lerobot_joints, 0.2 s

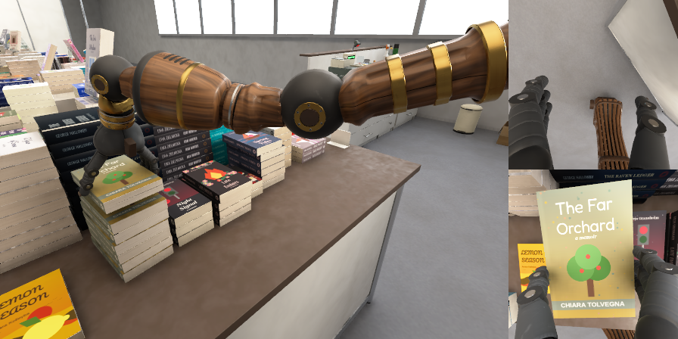R joints 64 16 35 0 -82 118, 787 -462 216, 27 -19 -95, -65 -76 -3, 124, tips 0 -78 144, 23 63 147, 0 64 147, -23 64 147. L joints 48 0 54 0 -103 90, 699 236 131, 0 0 -100, 0 -100 0, 126, tips 0 76 145, 23 -74 147, 0 -74 147, -23 -74 147. Torso joints 872. Camera 463 63 510, 4 -89 -46, -100 -4 -1
{"right_j1.pos": 63.8, "right_j2.pos": 16.1, "right_j3.pos": 35.0, "right_j4.pos": 0.2, "right_j5.pos": -82.0, "right_j6.pos": 117.6, "right_grip.pos": 98, "right_thumb_x.pos": 0.0, "right_thumb_y.pos": -78.3, "right_thumb_z.pos": 143.5, "right_index_x.pos": 23.0, "right_index_y.pos": 63.2, "right_index_z.pos": 146.9, "right_middle_x.pos": 0.0, "right_middle_y.pos": 63.6, "right_middle_z.pos": 146.7, "right_ring_x.pos": -23.0, "right_ring_y.pos": 63.9, "right_ring_z.pos": 146.7, "left_j1.pos": 48.4, "left_j2.pos": 0.0, "left_j3.pos": 54.4, "left_j4.pos": 0.0, "left_j5.pos": -102.7, "left_j6.pos": 90.0, "left_grip.pos": 100, "left_thumb_x.pos": 0.0, "left_thumb_y.pos": 75.8, "left_thumb_z.pos": 144.9, "left_index_x.pos": 23.0, "left_index_y.pos": -74.1, "left_index_z.pos": 146.5, "left_middle_x.pos": 0.0, "left_middle_y.pos": -74.1, "left_middle_z.pos": 146.5, "left_ring_x.pos": -23.0, "left_ring_y.pos": -74.1, "left_ring_z.pos": 146.5, "t1.pos": 871.8}

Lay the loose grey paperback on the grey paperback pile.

{"right_j1.pos": 63.2, "right_j2.pos": 16.1, "right_j3.pos": 35.7, "right_j4.pos": 0.3, "right_j5.pos": -81.9, "right_j6.pos": 117.5, "right_grip.pos": 87, "right_thumb_x.pos": 0.0, "right_thumb_y.pos": -51.2, "right_thumb_z.pos": 151.5, "right_index_x.pos": 23.0, "right_index_y.pos": 48.3, "right_index_z.pos": 148.8, "right_middle_x.pos": 0.0, "right_middle_y.pos": 48.4, "right_middle_z.pos": 148.8, "right_ring_x.pos": -23.0, "right_ring_y.pos": 48.7, "right_ring_z.pos": 148.7, "left_j1.pos": 48.3, "left_j2.pos": 0.0, "left_j3.pos": 54.6, "left_j4.pos": 0.0, "left_j5.pos": -102.8, "left_j6.pos": 90.0, "left_grip.pos": 100, "left_thumb_x.pos": 0.0, "left_thumb_y.pos": 75.8, "left_thumb_z.pos": 144.9, "left_index_x.pos": 23.0, "left_index_y.pos": -74.1, "left_index_z.pos": 146.5, "left_middle_x.pos": 0.0, "left_middle_y.pos": -74.1, "left_middle_z.pos": 146.5, "left_ring_x.pos": -23.0, "left_ring_y.pos": -74.1, "left_ring_z.pos": 146.5, "t1.pos": 871.9}
